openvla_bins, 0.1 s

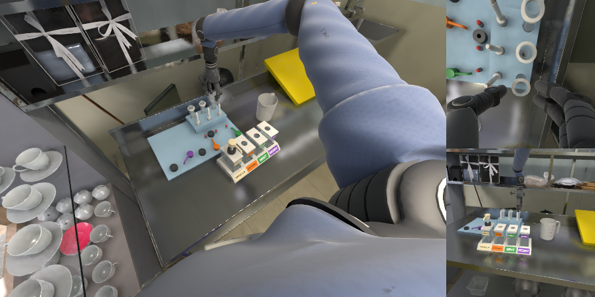R -62 -326 1041, 0 59 81, -61 -64 47, 53, tips 0 -38 177, 15 37 178, -15 37 178. Head -24 53. Camera 807, 0 -59 -81

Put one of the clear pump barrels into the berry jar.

128 130 132 128 128 128 73 128 129 128 128 127 128 128 127 128 128 128
